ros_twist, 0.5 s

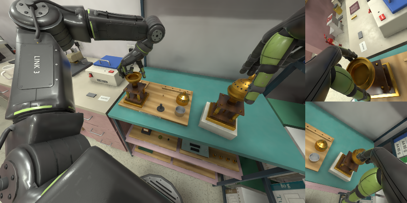R 358 -48 1196, 0 0 -100, 100 0 0, 96, tips 15 -12 123, 21 106 124, 4 106 125, -13 107 122, -28 104 102. L 433 350 1047, 0 -1 -100, 42 -91 1, 92, tips 16 7 125, 24 -100 126, 6 -100 126, -10 -40 66, -21 -40 59. Camera 92 41 1327, 60 35 -72, 50 -87 0

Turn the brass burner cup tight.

right_twist: {linear: {x: 0.000, y: 0.000, z: 0.000}, angular: {x: 0.00, y: 0.00, z: 0.00}}
right_gripper: {position: 0.096}
right_thumb: {thumb_x: 0.000, thumb_y: 0.000, thumb_z: 0.000}
right_index: {index_x: 0.000, index_y: 0.000, index_z: 0.000}
right_middle: {middle_x: 0.000, middle_y: 0.000, middle_z: 0.000}
right_ring: {ring_x: 0.000, ring_y: 0.000, ring_z: 0.000}
right_little: {little_x: 0.000, little_y: 0.000, little_z: 0.000}
left_twist: {linear: {x: 0.000, y: 0.000, z: -0.002}, angular: {x: 0.00, y: 0.00, z: -0.03}}
left_gripper: {position: 0.090}
left_thumb: {thumb_x: -0.001, thumb_y: -0.004, thumb_z: 0.000}
left_index: {index_x: 0.000, index_y: 0.003, index_z: -0.001}
left_middle: {middle_x: 0.000, middle_y: 0.000, middle_z: 0.000}
left_ring: {ring_x: 0.000, ring_y: 0.000, ring_z: 0.000}
left_little: {little_x: 0.000, little_y: 0.000, little_z: 0.000}
